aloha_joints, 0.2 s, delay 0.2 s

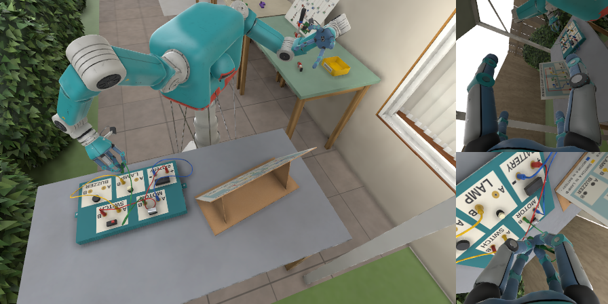R joints -23 134 -107 125 73 75 35, 2 -590 191, 59 -5 -80, 68 -51 53, 2, tips 0 -2 121, 13 0 121, 0 13 121, -6 0 123. L joints 55 24 -2 88 118 -88 22, 455 89 431, -28 -96 -7, -86 28 -42, 126, tips 0 73 123, 73 0 123, 0 -73 123, -73 0 123. Torso joints 440. Base. Camera 526 -816 880, -25 54 -80, 89 45 3
[0.960, 0.427, -0.043, 1.529, 2.053, -1.537, 0.387, 1.00, 0.000, 0.073, 0.123, 0.073, 0.000, 0.123, 0.000, -0.073, 0.123, -0.073, 0.000, 0.123, -0.404, 2.341, -1.874, 2.177, 1.280, 1.306, 0.616, 0.02, 0.000, -0.002, 0.121, 0.013, 0.000, 0.121, 0.000, 0.013, 0.121, -0.006, 0.000, 0.123, 0.440, 0.000, 0.000, 0.000]

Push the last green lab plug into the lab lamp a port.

[0.960, 0.427, -0.043, 1.529, 2.053, -1.537, 0.387, 1.00, 0.000, 0.073, 0.123, 0.073, 0.000, 0.123, 0.000, -0.073, 0.123, -0.073, 0.000, 0.123, -0.363, 2.007, -2.062, 2.317, 1.511, 1.569, 0.605, 0.00, 0.000, 0.011, 0.111, -0.007, 0.000, 0.108, 0.000, -0.008, 0.107, 0.019, 0.000, 0.104, 0.440, 0.000, 0.000, 0.000]
